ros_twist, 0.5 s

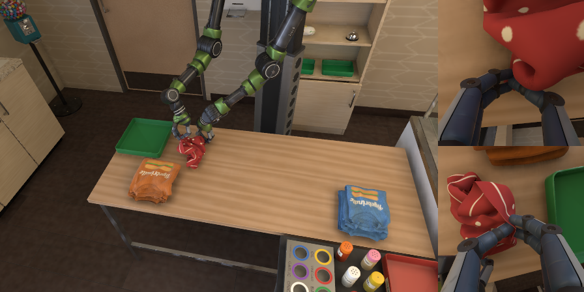R 590 -131 107, 25 -3 -97, 38 -92 12, 0, tips 0 -5 140, 12 5 144, -12 7 144. L 462 -76 16, -1 3 -100, 19 -98 -3, 0, tips 0 5 140, 12 -4 143, -12 -4 143. Base. Camera 1240 780 1190, -49 -48 -73, -65 76 -6

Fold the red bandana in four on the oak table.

right_twist: {linear: {x: 0.000, y: 0.000, z: 0.000}, angular: {x: 0.00, y: 0.00, z: 0.00}}
right_gripper: {position: 0.000}
right_thumb: {thumb_x: 0.000, thumb_y: 0.000, thumb_z: 0.000}
right_index: {index_x: 0.000, index_y: 0.000, index_z: 0.000}
right_middle: {middle_x: 0.000, middle_y: 0.000, middle_z: 0.000}
left_twist: {linear: {x: 0.001, y: -0.003, z: -0.001}, angular: {x: 0.00, y: 0.00, z: 0.00}}
left_gripper: {position: 0.000}
left_thumb: {thumb_x: 0.000, thumb_y: -0.005, thumb_z: -0.003}
left_index: {index_x: 0.000, index_y: 0.004, index_z: -0.001}
left_middle: {middle_x: 0.000, middle_y: 0.002, middle_z: -0.002}
cmd_vel: {linear: {x: 0.000, y: 0.000}, angular: {z: 0.000}}
